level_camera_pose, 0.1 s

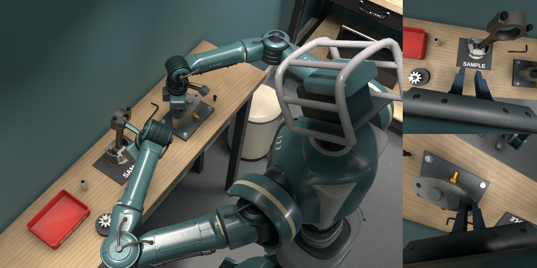R -30 1241 977, -1 100 0, 5 0 -100, 12. L -146 1163 768, -36 88 31, 66 0 75, 22. Base. Camera 1320, 3 81 58, 100 -4 0
R493810494499600500505500400012 L464791442464588531566500575022 B500500500

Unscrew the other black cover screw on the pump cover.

R493811494499600501494501400000 L463791442
